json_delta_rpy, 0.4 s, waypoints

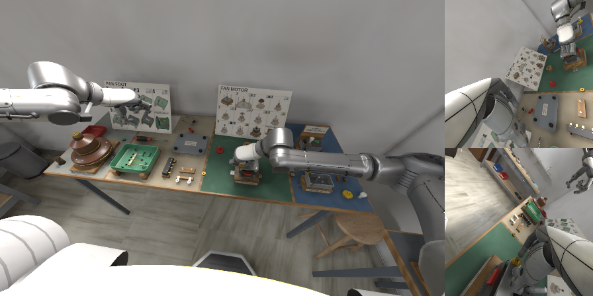R 524 -26 123, 24 1 -97, -4 100 0, 12, tips 16 31 122, 18 71 123, 7 47 80, -11 43 71. L 547 383 329, 27 8 -96, -71 69 -14, 21, tips 16 -25 122, 17 -77 124, 7 -47 80, -11 -44 71. Base. Head 7 49. Camera 132 12 682, 65 8 -75, 13 -99 0

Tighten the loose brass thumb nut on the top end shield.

{"right": {"position": {"x": 0.3, "y": -0.2, "z": -0.7}, "rotation": {"roll": 0.2, "pitch": 0.0, "yaw": 0.0}, "grip": 0.06, "thumb": {"thumb_x": 1.0, "thumb_y": 4.0, "thumb_z": 0.0}, "index": {"index_x": 0.0, "index_y": -4.0, "index_z": 0.0}, "middle": {"middle_x": 0.0, "middle_y": 0.0, "middle_z": 0.1}, "ring": {"ring_x": 0.0, "ring_y": 0.0, "ring_z": 0.1}}, "left": {"position": {"x": 0.2, "y": -0.2, "z": 0.0}, "thumb": {"thumb_x": -0.2, "thumb_y": 0.0, "thumb_z": 0.0}, "index": {"index_x": -0.1, "index_y": 0.1, "index_z": -0.1}, "middle": {"middle_x": 0.0, "middle_y": -0.1, "middle_z": -0.5}, "ring": {"ring_x": 0.0, "ring_y": 0.0, "ring_z": 0.1}}, "base": {"forward": 0.0, "left": -0.1, "turn_left": 0.0}}
